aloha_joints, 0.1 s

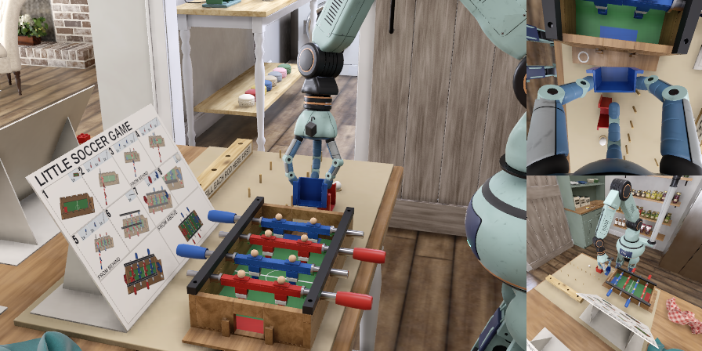R joints 16 34 115 28 34 -13, 424 -58 120, 0 25 -97, 89 -43 -11, 51, tips 0 -38 146, 33 21 146, -21 12 144. Torso joints 315. Base. Camera 190 1185 661, 25 -89 -39, -97 -26 -2
[0.271, 0.587, 2.010, 0.490, 0.592, -0.233, 0.36, 0.000, -0.038, 0.146, 0.033, 0.021, 0.146, -0.021, 0.012, 0.144, 0.315, 0.000, 0.000, 0.000]

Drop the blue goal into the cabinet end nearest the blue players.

[0.225, 0.601, 2.024, 0.531, 0.559, -0.132, 0.25, 0.000, -0.028, 0.144, 0.023, 0.007, 0.143, -0.021, 0.012, 0.144, 0.315, 0.000, 0.000, 0.000]
